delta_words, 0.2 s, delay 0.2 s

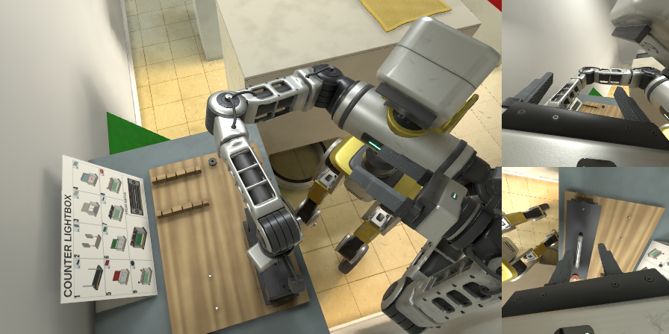R 32 722 143, 0 100 -1, -80 -1 -60, 45. L 176 414 217, -72 6 69, 61 53 59, 110. Base. Camera 1845, -2 89 46, 100 3 0

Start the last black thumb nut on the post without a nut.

R left 45 down 21 away 88 ccw 14 L right 0 B500500500
